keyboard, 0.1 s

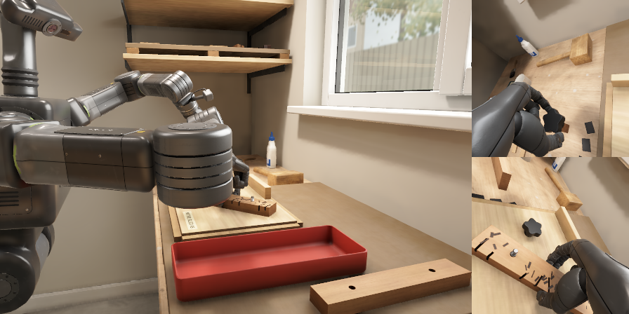R -25 255 786, 0 100 0, 50 0 87, 39, tips 15 19 124, 24 73 126, 6 73 125, -10 40 63, -21 39 57. L -100 160 1025, 0 100 0, -56 0 -83, 22, tips 16 -21 124, 15 -71 125, 7 -45 63, -10 -43 56, -22 -41 51. Base. Camera 332, 0 18 98, 100 0 0

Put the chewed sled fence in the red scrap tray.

R> r5 x15 thumb 0 2 -1 index 0 -2 0 middle -1 -2 0 ring 0 0 -1 L> x15
